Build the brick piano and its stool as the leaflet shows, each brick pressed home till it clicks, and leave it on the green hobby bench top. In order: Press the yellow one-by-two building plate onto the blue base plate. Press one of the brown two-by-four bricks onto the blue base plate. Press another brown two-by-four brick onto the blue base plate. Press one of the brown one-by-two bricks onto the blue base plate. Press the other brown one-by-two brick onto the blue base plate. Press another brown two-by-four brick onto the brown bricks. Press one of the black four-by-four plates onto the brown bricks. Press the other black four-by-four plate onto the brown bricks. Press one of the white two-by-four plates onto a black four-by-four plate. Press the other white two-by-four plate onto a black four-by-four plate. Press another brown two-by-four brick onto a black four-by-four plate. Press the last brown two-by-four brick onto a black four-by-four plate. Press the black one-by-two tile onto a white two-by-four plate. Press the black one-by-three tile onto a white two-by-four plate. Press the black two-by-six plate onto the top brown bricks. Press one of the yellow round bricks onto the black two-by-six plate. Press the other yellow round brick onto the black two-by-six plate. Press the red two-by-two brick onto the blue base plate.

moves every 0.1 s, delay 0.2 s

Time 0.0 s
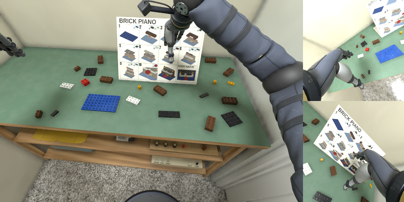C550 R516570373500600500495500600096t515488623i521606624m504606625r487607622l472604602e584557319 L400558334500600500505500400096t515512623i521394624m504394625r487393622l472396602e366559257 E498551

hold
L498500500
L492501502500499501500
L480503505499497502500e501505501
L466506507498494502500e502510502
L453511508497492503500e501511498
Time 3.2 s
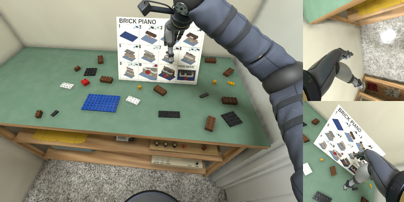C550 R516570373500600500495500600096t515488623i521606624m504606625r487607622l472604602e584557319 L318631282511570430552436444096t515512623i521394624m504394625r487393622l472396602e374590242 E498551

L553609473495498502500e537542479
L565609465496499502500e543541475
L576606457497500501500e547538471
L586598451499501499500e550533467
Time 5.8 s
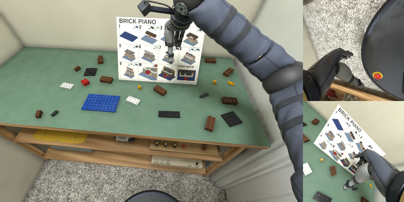C550 R516570373500600500495500600072t515488623i516604624m506545586r489542585l478542589e584557319 L434744225524566429547428450096t515512623i521394624m504394625r487393622l472396602e438626205 E498551

Rr500500498l501500498
Rr500500498 B500500505
Rl500500498 B500500514
Rl500500498 B500500525
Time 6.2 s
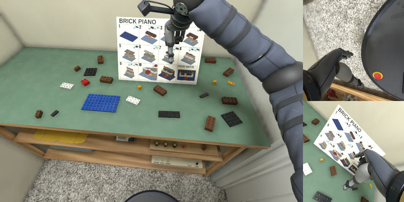C550 R516570373500600500495500600072t515488623i515605624m506544574r490540568l479539563e584557319 L434744225524566429547428449096t515512623i521394624m504394625r487393622l472396602e438626205 E498551

B500500536
R498500500l500500499 B500500546
B500500554
L500500499501499500500 B500500561
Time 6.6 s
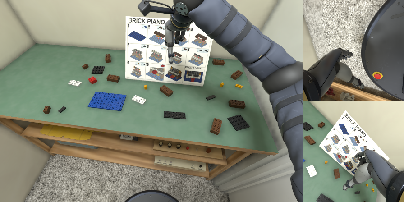C550 R516570373500600500495500600071t515488623i515605624m506543574r490540566l479539561e582557320 L434743225524566429547428449096t515512623i521394624m504394625r487393622l472396602e439626204 E498551

B500500568
B500500574
R499499500 B500500577
B500500579
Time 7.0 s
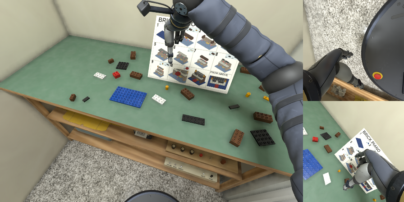C550 R516570373500600500495500600071t515488623i515605624m506543574r490540566l479539560e584557319 L434743225525566429548428449096t515512623i521394624m504394625r487393622l472396602e438626204 E498551

B500500580
R500500499 B500500580
B500500578
B500500574
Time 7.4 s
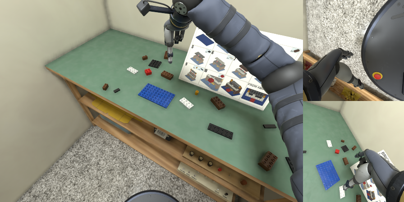C550 R516570373500600500495500600071t515488623i515605624m506543574r490540566l479539560e584557319 L434744225525566429548428449096t515512623i521394624m504394625r487393622l472396602e439626204 E498551

B500500569
B500500563
R501500500 B500500555
B500500546
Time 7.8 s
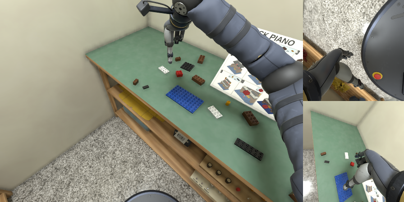C550 R516570373500600500495500600071t515488623i515605624m506543574r490540566l479539560e584557319 L434744225525566429548428449096t515512623i521394624m504394625r487393622l472396602e439626204 E498551

B500500536
B500500526
R502500500 L500500501 B500500516
B502500506
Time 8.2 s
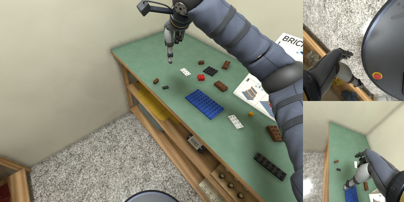C550 R516570373500600500495500600071t515488623i515605624m506543574r490540566l479539560e584557319 L434744225525566429548428449096t515512623i521394624m504394625r487393622l472396602e439626204 E498551

B511500500
R501500500 B526500499
L500500501499501500500 B541500499
B551500499
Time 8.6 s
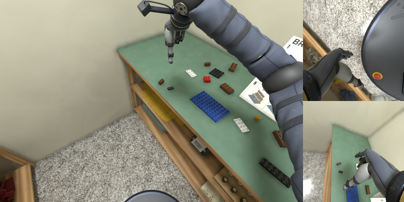C550 R516570373500600500495500600071t515488623i515605624m506543574r490540566l479539560e584557320 L434744226525567430548428449096t515512623i521394624m504394625r487393622l472396602e438626206 E498551

B556500499
B555500500
B548500500
B536500500
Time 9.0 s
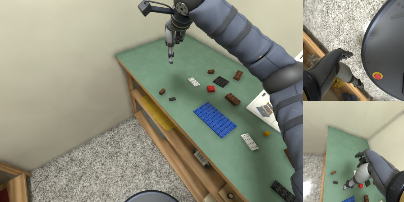C550 R516570373500600500495500600071t515488623i515605624m506543574r490540566l479539560e584557319 L434744225524566429547428449096t515512623i521394624m504394625r487393622l472396602e438626204 E498551

B521500500
B508500498
B501500493
B499500486
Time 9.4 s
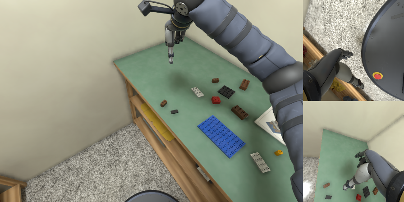C550 R516570372500600499495501600071t515488623i515605624m506543574r490540566l479539560e584557318 L434743224524566429547428450096t515512623i521394624m504394625r487393622l472396602e439626204 E498551

B499500477
B500500469
B500500461
B500500455
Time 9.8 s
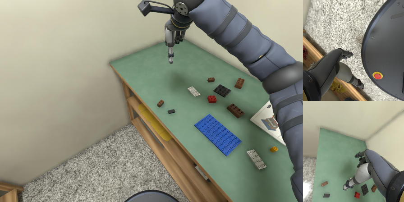C550 R516570373500600500495500600071t515488623i515605624m506543574r490540566l479539560e584557319 L434744225524566429547428449096t515512623i521394624m504394625r487393622l472396602e439626205 E498551

R501500499 L500500501 B500500448
R501500500 B500500442
B500500436
R501499500 B500500431
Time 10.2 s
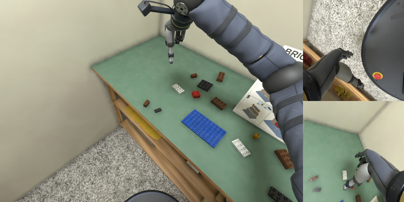C550 R516570373500600500495500600071t515488623i515605624m506543574r490540566l479539560e584557319 L434744226524566429547428449096t515512623i521394624m504394625r487393622l472396602e439626205 E498551

R501499499 B500500426
B500500422
B500500420
B500500418
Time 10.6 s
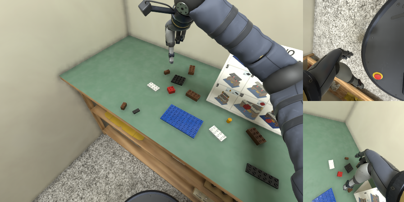C550 R517570373500600500495500600071t515488623i515605624m506543574r490540566l479539560e585557319 L434744226524566429547428449096t515512623i521394624m504394625r487393622l472396602e438626205 E498551

B500500417
B500500416
B500500416
B500500417
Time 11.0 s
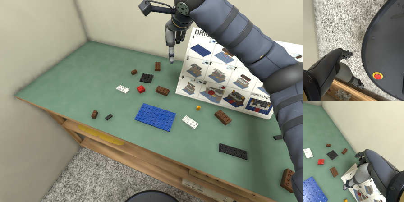C550 R517570373500600500495500600071t515488623i515605624m506543574r490540566l479539560e585557319 L434744226524566429547428449096t515512623i521394624m504394625r487393622l472396602e438626205 E498551

B500500419
R500500500 B500500421
B500500425
B500500429
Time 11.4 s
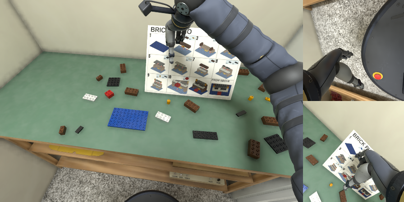C550 R517570373500600500495500600071t515488623i515605624m506543574r490540566l479539560e588557316 L434744226524566429547428449096t515512623i521394624m504394625r487393622l472396602e438626207 E498551

B500500434
B500500440
B500500446
B500500452
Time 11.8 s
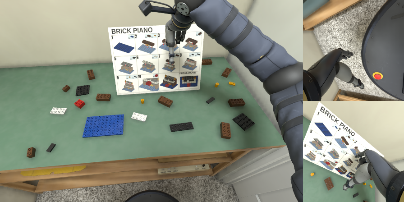C550 R517570373500600500495500600071t515488623i515605624m506543574r490540566l479539560e587557317 L434744226524566429547428449096t515512623i521394624m504394625r487393622l472396602e438626207 E498551

R499500500 B500500459
B500500467
B500500475
R499500500 L500500499 B500500483
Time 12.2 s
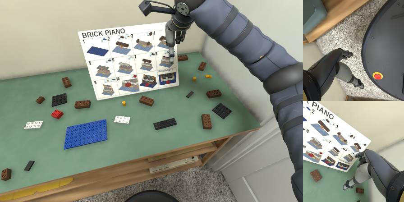C550 R517570373500600500495500600071t515488623i515605624m506543574r490540566l479539560e586557318 L434744226524566429547428449096t515512623i521394624m504394625r487393622l472396602e438626206 E498551

R498500500 B500500491
hold
hold
hold
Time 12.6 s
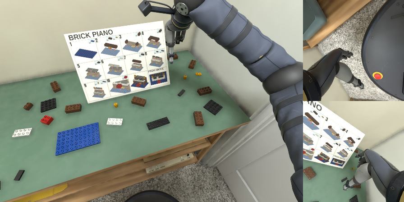C550 R516570373500600500495500600071t515488623i515605624m506543574r490540566l479539560e584557319 L434744225524566429547428449096t515512623i521394624m504394625r487393622l472396602e438626205 E498551

R504499503t500508501i500487501
R509497507500501499500t500512501i500484500
R517495513500502498500t500513501i500486496
R525493519500503497500t500510497i500487484
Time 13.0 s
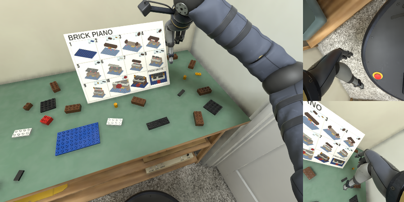C550 R517570373500600500495500600067t515490624i515601625m506543574r490540566l479539560e584557319 L434744226524566429547428449096t515512623i521394624m504394625r487393622l472396602e438626205 E498551

R533491525500503496500t500511491i501488484
R539490529500504495500t500513483i501490489
R542489531500504495500i501490497
R542489531501504495500t501511491i501494499
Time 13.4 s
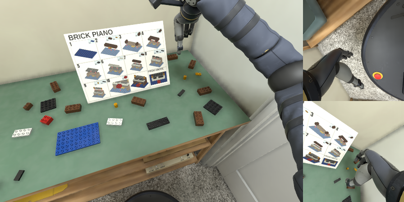C550 R527567381504600500498501600039t515507621i516579611m506543574r490540566l479539560e587554318 L434744225524566429547428449096t515512623i521394624m504394625r487393622l472396602e439626205 E498551

R542488531501504495500t501510497i500495500
R542489531500505494500t500502499i500497499r500500499l500500499
R541489531500505494500t501506498i502490496m500500498r500500498l501500498
R538492530500504495500t500501500i500499500m500501500r500501500l500500499
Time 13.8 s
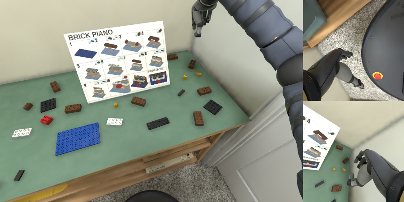C550 R543563393511599499504500600022t516519607i517570608m506543574r490540566l479539560e588549318 L434744225524566429547428449096t515512623i521394624m504394625r487393622l472396602e438626205 E498551

R532500525500503496500t501502500m500500501e494487501
R526511520501503496500t500503499i500499500m500500501r500501500e497495501
R516525513501503496500t500501500i499502500r500500501e500509500
R507538506500502497500i500502501
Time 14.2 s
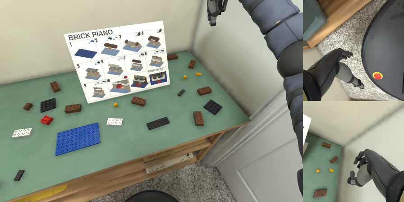C550 R562560407518598497511501599016t517524606i517566607m506544574r490540566l478539559e585543319 L434744226524566429547428449096t515512623i521394624m504394625r487393622l472396602e439626205 E498551

R502547502
R500552501
R501554500
R500554500
